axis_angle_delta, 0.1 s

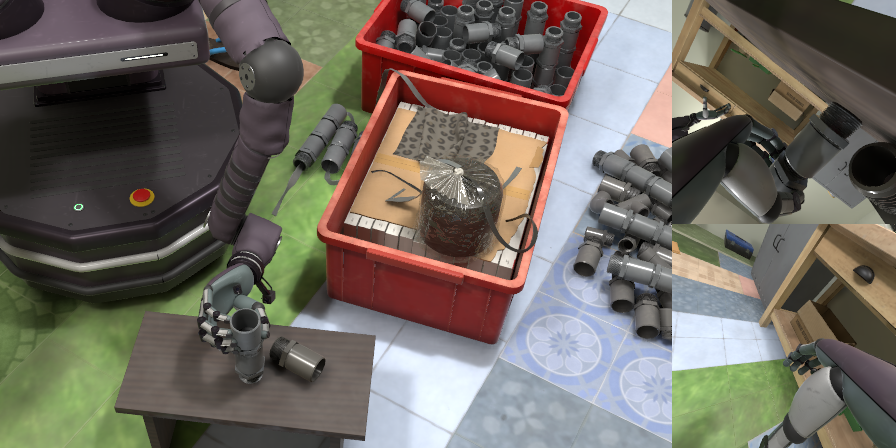R 686 -397 560, 0 0 -100, 100 0 0, 114, tips 15 -24 137, 21 109 141, 4 109 141, -13 110 136, -28 111 118. L 630 200 316, 95 20 25, -22 97 5, 35, tips 16 -14 139, 21 -63 141, 5 -65 141, -12 -67 136, -27 -60 121. Camera 1445 136 1496, -65 17 -74, 23 97 2

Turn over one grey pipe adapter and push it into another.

right position: 0.0 0.0 0.0
left position: -0.3 0.0 -1.0; rotation: -0.40 -0.92 0.00 2.0; gripper: 2.0; thumb: 0.0 -3.9 -1.1; index: -0.2 2.2 -0.8; middle: 0.0 1.5 -0.7; ring: 0.0 0.6 -0.2; little: -0.1 0.2 -0.1
